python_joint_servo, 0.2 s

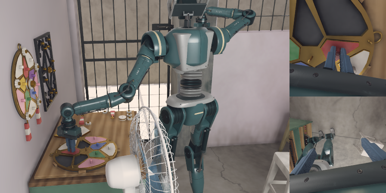R joints -2 113 33 128 -54 97 -132, 285 -304 455, 0 0 -100, 0 -100 0, 110. L joints -36 38 80 52 -138 85 45, -61 733 44, 0 0 -100, 78 62 1, 12. Torso joints 490. Base. Camera -1290 934 753, 84 -42 -34, -45 -89 -1
right.servo_j([-0.043, 1.966, 0.568, 2.233, -0.940, 1.697, -2.312])
right.gripper.move(0.110)
left.servo_j([-0.622, 0.664, 1.388, 0.906, -2.408, 1.476, 0.785])
left.gripper.move(0.012)
torso.move(0.490)
base.move(0.000, 0.000, 0.000)

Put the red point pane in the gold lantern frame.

left.servo_j([-0.622, 0.661, 1.388, 0.906, -2.408, 1.474, 0.784])
left.gripper.move(0.024)
